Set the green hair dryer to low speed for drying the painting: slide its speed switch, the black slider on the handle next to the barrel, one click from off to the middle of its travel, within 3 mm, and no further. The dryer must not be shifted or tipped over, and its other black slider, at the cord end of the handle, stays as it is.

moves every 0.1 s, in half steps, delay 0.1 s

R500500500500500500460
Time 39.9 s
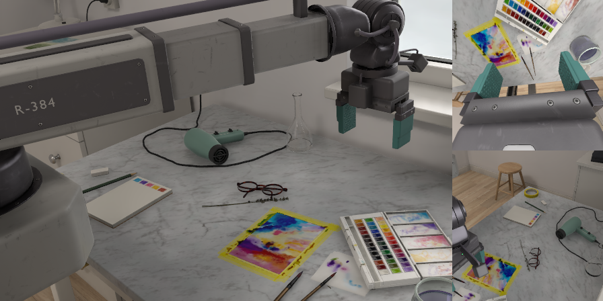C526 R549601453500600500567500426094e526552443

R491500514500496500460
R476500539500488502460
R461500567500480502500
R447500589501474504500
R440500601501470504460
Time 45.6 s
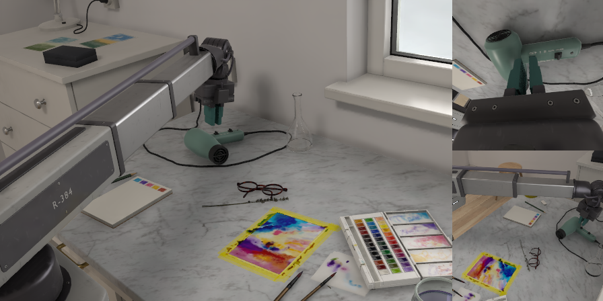C526 R475642583486599491584517551009e473594564

R504500499
R507500496
R509500496
R507500496
hold
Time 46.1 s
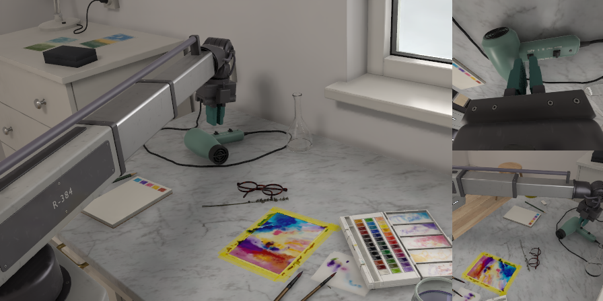C526 R476642583486599491584517551009e474594564

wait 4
R500502500
hold
R500504500
R500506500
R500508500
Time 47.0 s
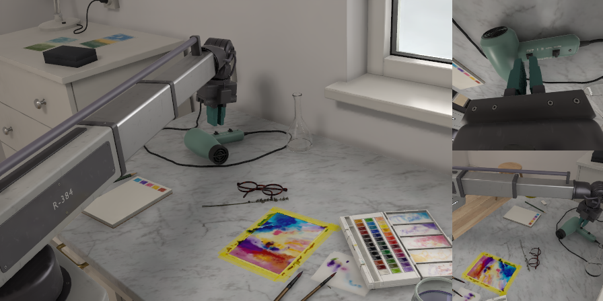C526 R477643582486599491584517551009e475595563

R500510500
R500510500
R500510500
R500510500
R500510500
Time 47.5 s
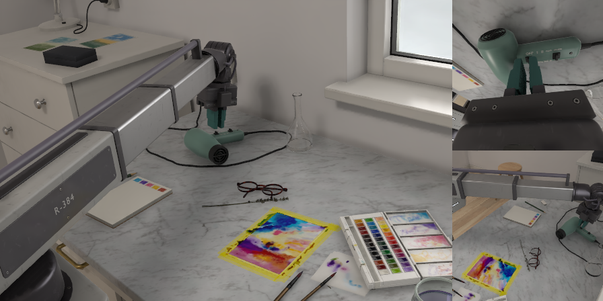C526 R477645582486599491584517551009e475597563

R500512500
R500512500
R500510500
R500510500
R500508500
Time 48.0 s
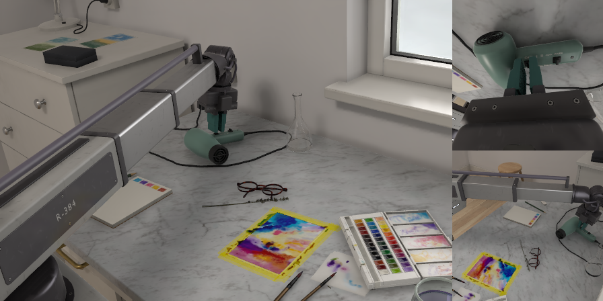C526 R477648582486599491584517551009e475600563

R500508500
R500506500
R500506500
hold
R500500500
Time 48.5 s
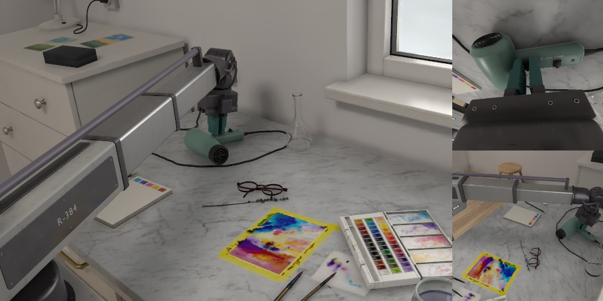C526 R477649582486599491584517551009e475601563

hold
hold
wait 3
R500500500501500498500
R500502500503500495500
R502502501503500495500
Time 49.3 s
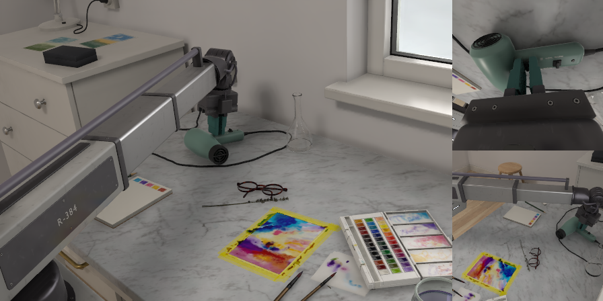C526 R477649582486599492584516551009e475601563

R505502503503500495500
R507502504503500495500
R507502504503500495500
R507502504
R505502503501500498500
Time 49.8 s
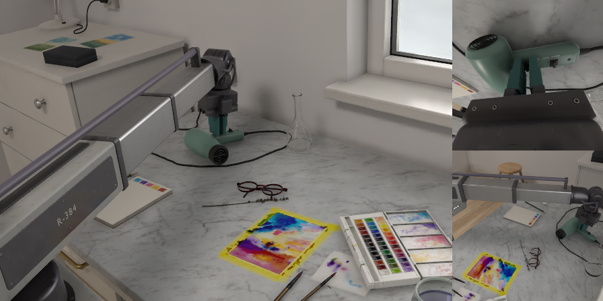C526 R478650583490599494585511552009e474601563

R502502501501500498500
hold
hold
R500500500
R500492500e500490500
R500476500e500474500
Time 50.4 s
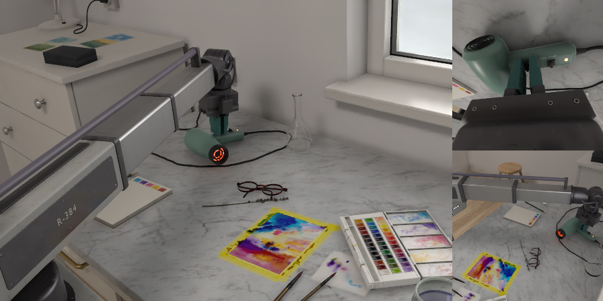C526 R478650583491600495585510552009e474601563

R500456500e500460502
R500442500e500450502
R500436500e502450501
R500438500e500450502
R500444500e500452500
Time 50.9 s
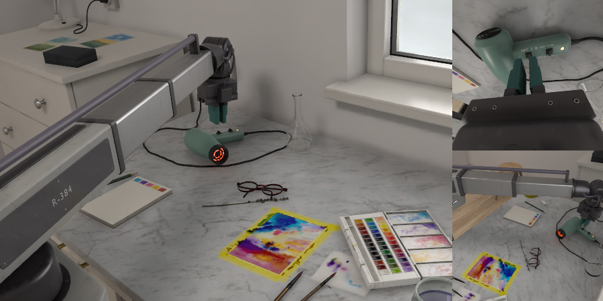C526 R478641584491599495585510552009e474592563

R500456500e498456500
R500474500e498474500
hold
hold
hold
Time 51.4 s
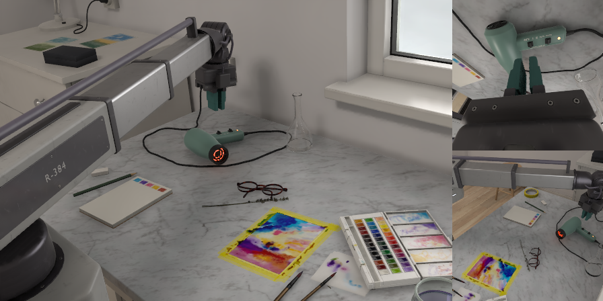C526 R479632584492600495585510552009e474584563

hold
R500500500500500500540
R500500500500500500540
R500500500500500500540
R500500500500500500540
R500500500500500500540
R500500500500500500540
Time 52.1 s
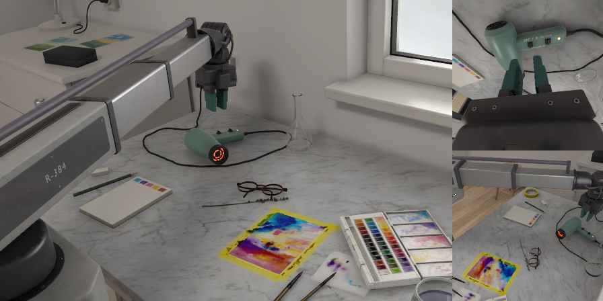C526 R479632584492600495585510552025e474584563

R500500500500500500540
R500500500500500500540
R500500500500500500540
R500500500500500500537
hold
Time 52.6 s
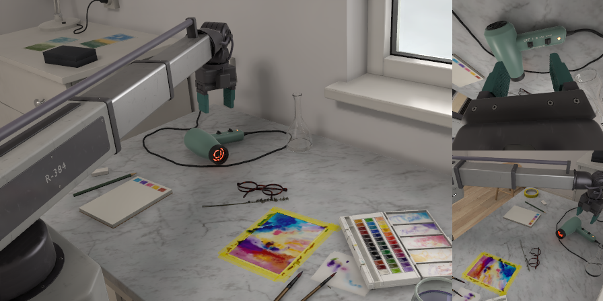C526 R479632584492600495585510552070e474584563

hold
hold
hold
hold
hold
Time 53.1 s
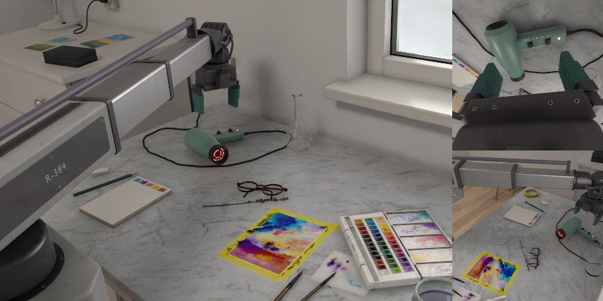C526 R479632584492600495585510552094e474584563

hold
hold
hold
hold
hold
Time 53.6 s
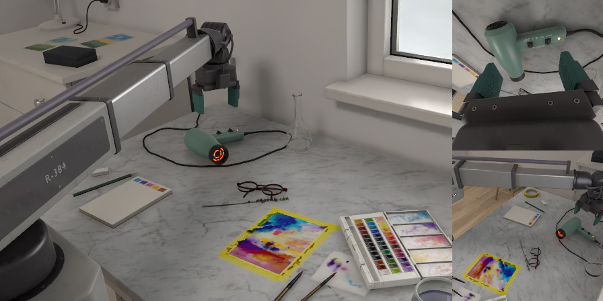C526 R479632584492600495585510552094e474584563

done
